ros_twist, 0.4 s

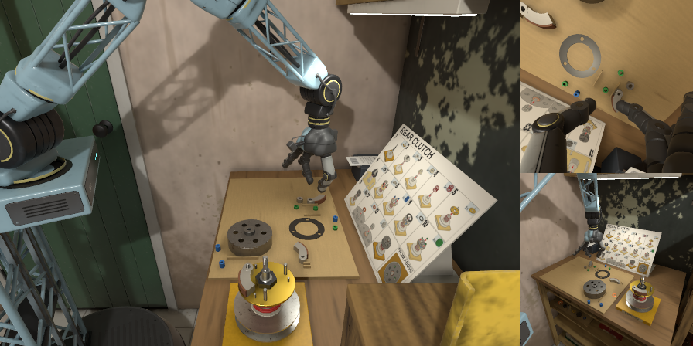R 775 -124 112, 1 1 -100, -10 100 1, 33, tips 0 -30 176, 30 125 157, 0 27 178, -30 123 159. Camera 329 -831 570, 31 83 -46, 93 -37 -4

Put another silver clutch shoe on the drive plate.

twist: {linear: {x: 0.072, y: 0.065, z: -0.099}, angular: {x: 0.00, y: 0.01, z: 0.15}}
gripper: {position: 0.034}
thumb: {thumb_x: 0.000, thumb_y: 0.000, thumb_z: 0.000}
index: {index_x: 0.000, index_y: 0.000, index_z: 0.000}
middle: {middle_x: 0.000, middle_y: 0.000, middle_z: 0.000}
ring: {ring_x: 0.000, ring_y: 0.000, ring_z: 0.000}
